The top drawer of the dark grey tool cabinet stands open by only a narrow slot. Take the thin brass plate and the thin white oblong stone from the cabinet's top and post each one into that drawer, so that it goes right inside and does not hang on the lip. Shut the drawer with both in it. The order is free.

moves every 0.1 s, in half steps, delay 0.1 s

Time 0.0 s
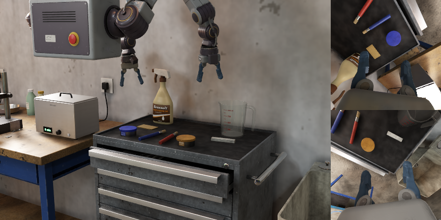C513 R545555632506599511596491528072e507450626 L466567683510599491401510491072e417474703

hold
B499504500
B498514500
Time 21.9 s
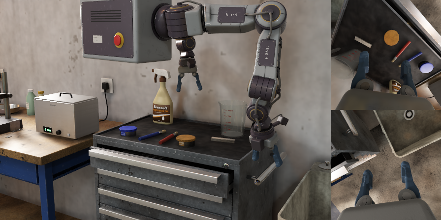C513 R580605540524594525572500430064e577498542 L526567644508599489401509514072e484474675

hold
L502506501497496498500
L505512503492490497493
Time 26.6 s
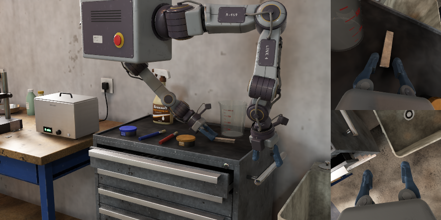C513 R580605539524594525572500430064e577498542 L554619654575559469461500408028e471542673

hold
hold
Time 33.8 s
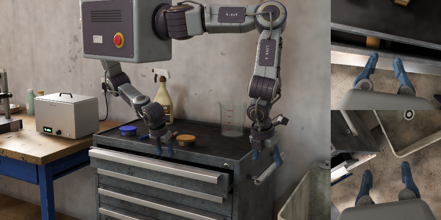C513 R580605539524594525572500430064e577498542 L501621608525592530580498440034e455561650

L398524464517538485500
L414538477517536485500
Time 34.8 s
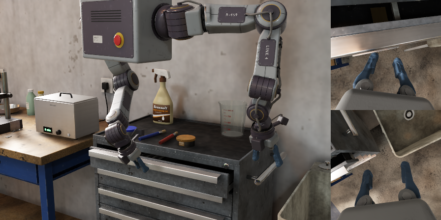C513 R580605539524594525572500430064e577498542 L481634604548582532555500417034e463558646

L510500514
L512500518
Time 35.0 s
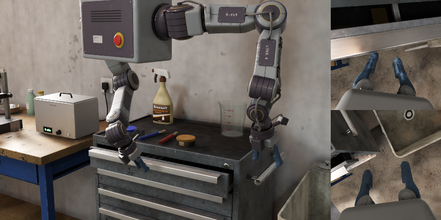C513 R580605539524594525572500430064e577498542 L481634605548582532555500417034e463558647

L514500522
L520500531
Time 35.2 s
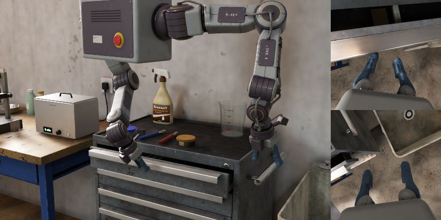C513 R580605539524594525572500430064e577498542 L482634605548582531555500417033e463558648

L523500538
L525500541
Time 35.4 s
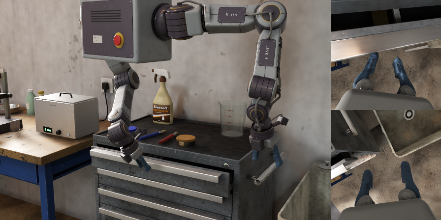C513 R580605539524594525572500430064e577498542 L483634607548582531555500417033e463557649

L525500541
L524500539
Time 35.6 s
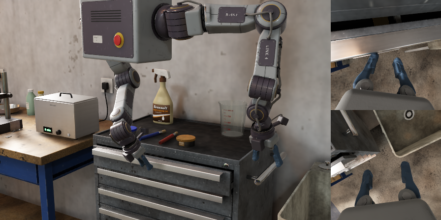C513 R580605539524594525572500430064e577498542 L485634610548582531556500417033e464557651

L522500535
L518500530
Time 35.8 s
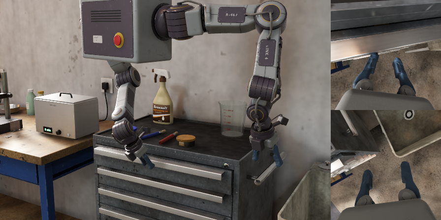C513 R580605539524594525572500430064e577498542 L486634613548582531555500417034e464556654

L511500520
L506500512
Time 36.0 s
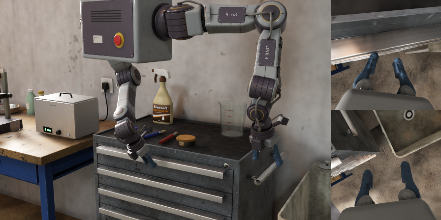C513 R580605540524594525572500430064e577498542 L488634615548582532555500417034e465555656

Le508494506
hold
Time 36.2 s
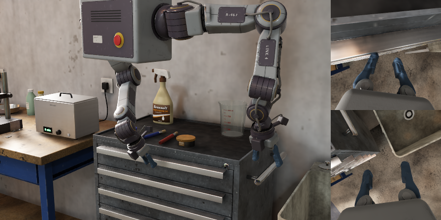C513 R580605539524594525572500430064e577498542 L488634616548582531555499417033e465555657

hold
hold
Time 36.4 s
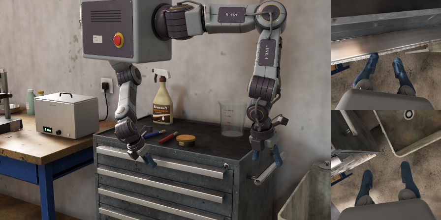C513 R580605539524594525572500430064e577498542 L488634616548582531555499417033e465555657

hold
hold
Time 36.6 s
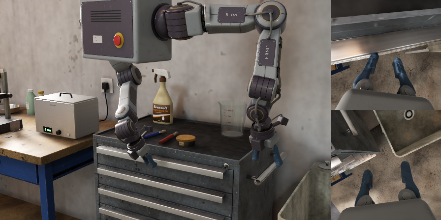C513 R580605539524594525572500430064e577498542 L488634616548582531556499417033e465554657

L502498504503500499509
L498494499503500499529
L492486487
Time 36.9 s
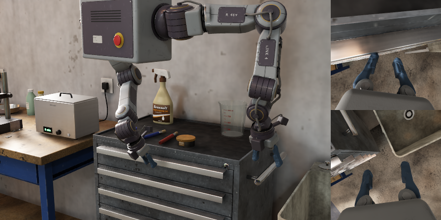C513 R580605539524594525572500430064e577498542 L488634616548582531556499417033e465554657

L486474478503502499536
L482454473
